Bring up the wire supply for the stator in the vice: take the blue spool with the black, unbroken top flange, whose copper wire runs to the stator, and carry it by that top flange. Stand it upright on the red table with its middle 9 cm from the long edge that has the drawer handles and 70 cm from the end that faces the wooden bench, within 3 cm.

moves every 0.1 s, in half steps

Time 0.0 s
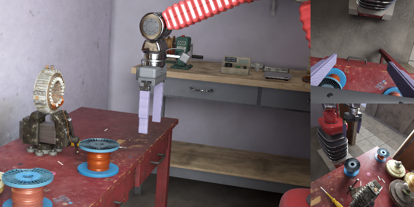C513 R502593609500600500473500404128

R500498500500500500463
R498500502501504504500
R495504505503512509500
R492510511505518515500
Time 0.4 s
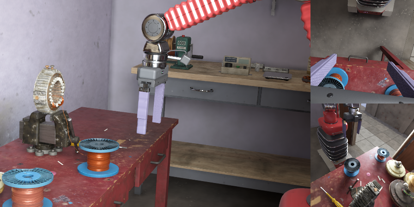C513 R501594610496600501467500405127

R489514516506524521500
R489514518506526523500
R487514518506528523500
R487512516506528525500
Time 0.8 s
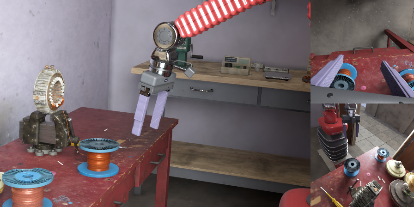C513 R499597613480598509449497414091

R489512516504526525500
R489512518501526527500
R487514518501526527500
R487514518501526527500
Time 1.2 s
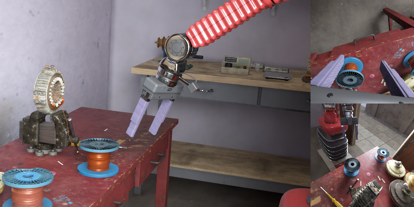C513 R496601617464592515435487425091

R487512518501526527500
R489512518499526526500
R489512516499524528500
R487512516499522528500
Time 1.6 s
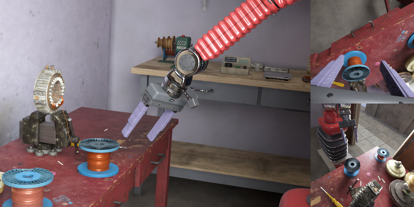C513 R493604621450583523426473438091

R487512518497522528500
R489512518495522530500
R491510519495522530500
R491512519495520530500
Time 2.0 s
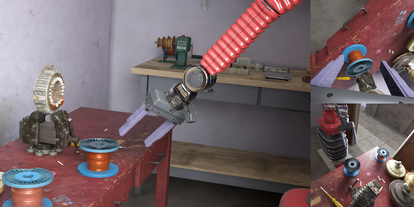C513 R491607625438572530425455452091

R489512516494520532500
R489510516492520531500
R489510518492518531500
R491512519492518531500
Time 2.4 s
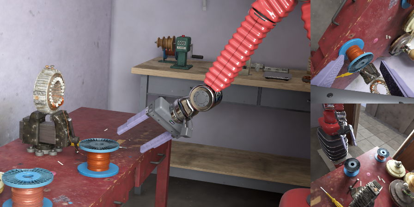C513 R488610628427558536432435466091

R491512517492516531500
R491510517492516533500
R489510516492514533500
R491510517490514533500
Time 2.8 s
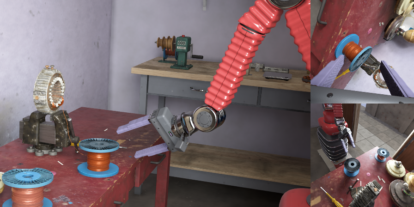C513 R486613632419542542446419478091

R491510519490512535500
R491510519490510535500
R491510517490510535500
R491508515490510535500
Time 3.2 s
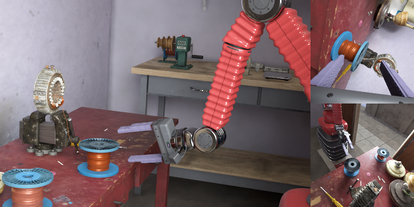C513 R484615636414524546467406489091

R493508515490508535500
R493510517490506535500
R493510517490504535500
R494508513491504529500
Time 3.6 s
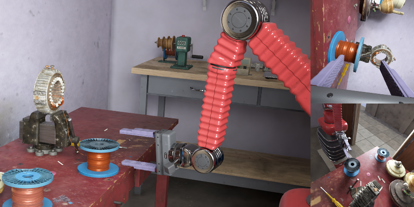C513 R483618639413506548492400498091

R496504509494502523500
R499502506496500513500
R500500502499500506500
hold
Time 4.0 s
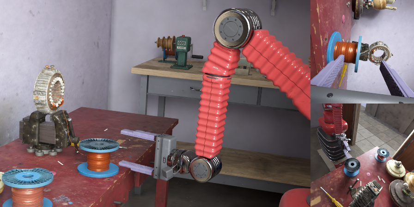C513 R482618640413500549500400500091

hold
hold
hold
hold
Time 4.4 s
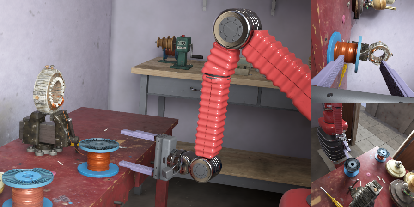C513 R482618640413500549500400500091

R502496500
R502494500
hold
hold
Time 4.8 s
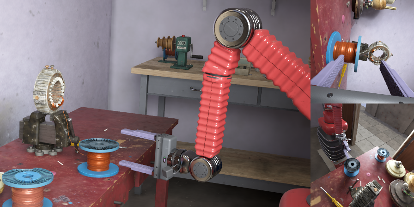C513 R482618640413500549500400500091

R498500502500500500460
R484508511500500500460
R470516523500500500460
R465516528
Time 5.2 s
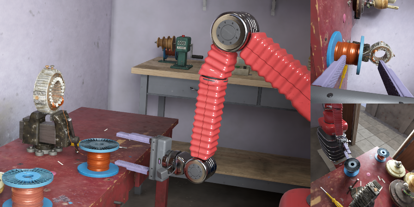C513 R478620643413499549500400500077

R465512524500500500460
R475504516500500500460
R484498509500500500460
R493498505500500498460
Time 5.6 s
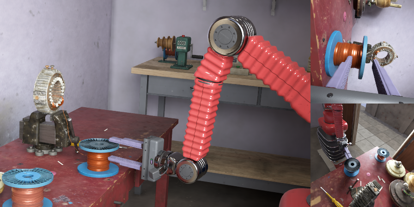C513 R473622647413499549500400500050

R498498502500500498460
R500496500500500500460
R500496500498500500463
hold
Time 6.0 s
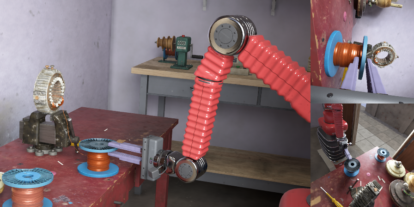C513 R473622647413500549500400500014

R500498498500500500500
hold
hold
R502492500
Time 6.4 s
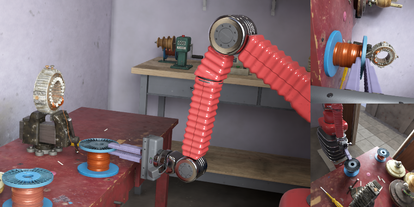C513 R473622647413500549500400500009

R502480502
R504464511
R506450523
R512454549
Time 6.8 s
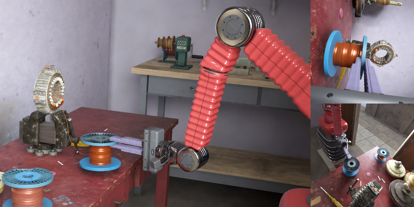C513 R474616650413503548497400501009

R516462570
R520474581
R521488579
R518502570
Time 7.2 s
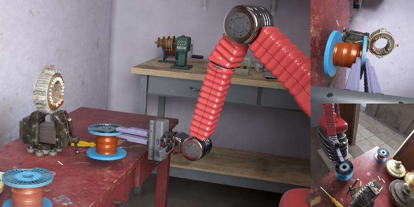C513 R478613667412502548498400501009

R514510557
R510512536
R505512517
R503504505
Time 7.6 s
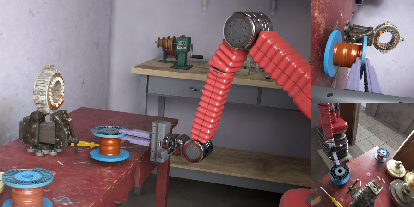C513 R479617674413502549498400501009

R502496502503500505500
R500492500503500507500
hold
R500494498503500505500
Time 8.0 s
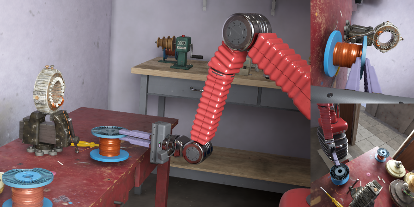C513 R479618674413501549499400501009

hold
R502494500503500505500
R500500500
R500506500
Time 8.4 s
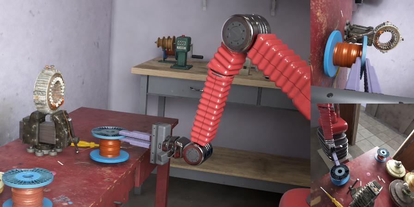C513 R479619674413500549499400500009

R500510500
R502510500
R502508500
R500502500
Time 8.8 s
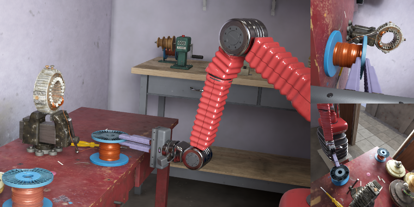C513 R479622674413500549500400500009

hold
R500500500
hold
hold
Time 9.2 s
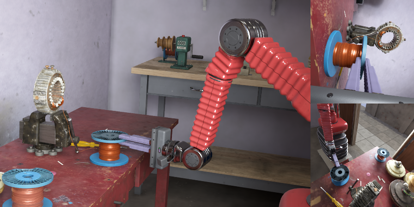C513 R479622674413500549500400500009

R500500500500500500540
R500498500500500500540
R500498500500500500540
R500498500500500500540
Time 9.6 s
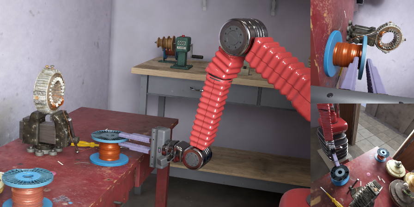C513 R479622674413500549500400500024

R502496498500500500540
R502496498500500500540
R507498495500500500540
R518498491500500500540
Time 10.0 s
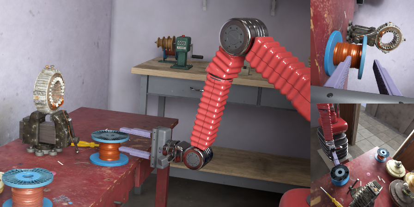C513 R480622673413500549500400500060

R538496480500500500535
R556492469
R574484460
R583474456
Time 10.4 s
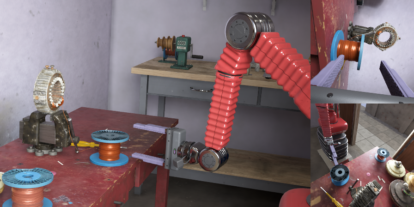C513 R493619666413501549499400500091

R579464457
R563462465
R536474478
hold
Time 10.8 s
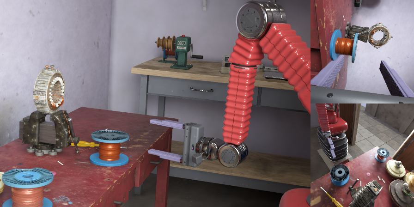C513 R504613660413501549499400500091

hold
hold
hold
hold
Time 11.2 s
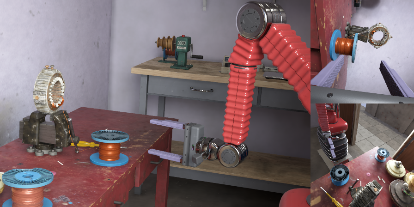C513 R504613660413500549500400500091

hold
hold
hold
hold
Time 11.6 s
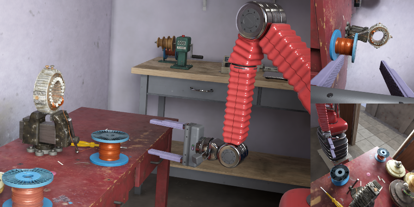C513 R504613660413500549500400500091

hold
hold
hold
hold
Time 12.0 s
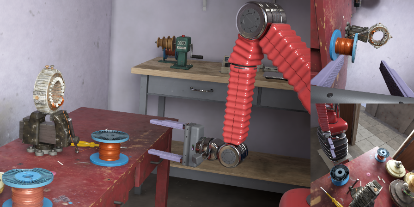C513 R504613660413500549500400500091

hold
hold
hold
hold
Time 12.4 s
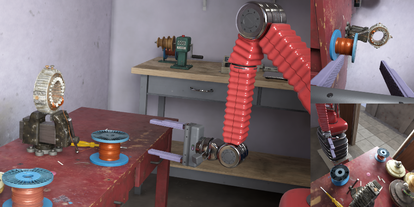C513 R504613660413500549500400500091

done
